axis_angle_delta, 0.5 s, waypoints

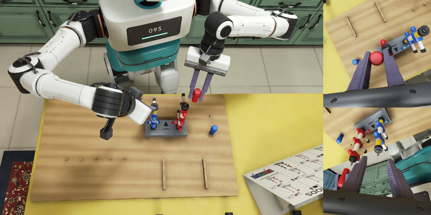R 418 -121 357, -28 41 -87, -82 -57 0, 44. L 416 62 317, 30 -21 -93, -58 -82 0, 26. Base. Camera 766 -221 1103, -39 18 -90, 32 95 5

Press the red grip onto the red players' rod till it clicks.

right position: 0.0 0.0 0.0
left position: 0.1 -3.2 -0.1; rotation: -0.57 -0.64 0.52 0.6; gripper: 0.1
base: 0.0 0.0 0.0
